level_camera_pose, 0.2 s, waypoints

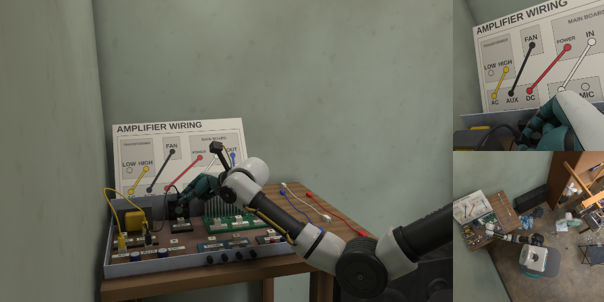R -125 344 956, -82 57 0, -7 -10 99, 1, tips 15 35 123, 16 58 124, 7 45 63, -11 43 56, -22 42 51. Base. Camera 440, -1 22 98, 100 2 0
R469586489418557500493490599001t500500500i500500500m500500500r500500500l500500500 B500500500

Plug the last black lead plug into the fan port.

R468590490414551503502497600000t502511496i502489496m500499500l501500500
